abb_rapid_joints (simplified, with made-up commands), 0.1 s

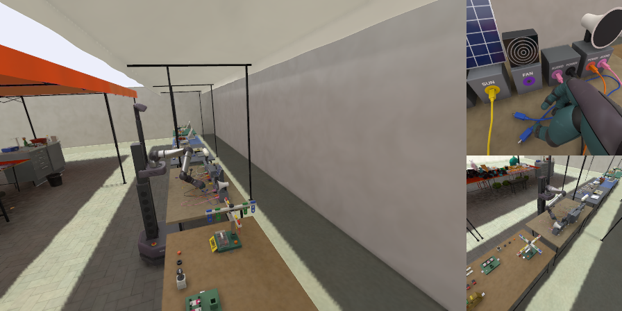R joints 10 86 -63 99 137 86 -71, 483 -316 72, 36 48 -80, 79 -61 0, 15, tips 15 26 124, 15 68 125, 7 43 74, -10 40 66, -21 39 59. Torso joints 753. Base. Camera 266 -2136 882, 28 92 -27, 95 -31 -5
MoveAbsJ [9.7,86.2,-62.8,99.0,137.3,85.8,-71.3], v10, fine, tool0;
g_MoveTo 14.8;
Set_thumb [14.6,26.0,124.0];
Set_index [14.9,68.4,125.2];
Set_middle [6.7,43.3,74.2];
Set_ring [-9.8,40.2,65.8];
Set_little [-21.5,39.0,59.5];
Set_torso [752.8];
Set_base [0.0,0.0,0.0];

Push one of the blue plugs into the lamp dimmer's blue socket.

MoveAbsJ [9.8,87.0,-61.8,98.2,137.8,85.7,-72.1], v80, fine, tool0;
g_MoveTo 14.6;
Set_thumb [14.5,25.6,124.0];
Set_index [15.1,67.8,125.2];
Set_middle [6.6,43.4,73.9];
Set_ring [-9.8,40.2,66.0];
Set_little [-21.3,39.0,59.5];
Set_base [0.0,0.2,0.0];
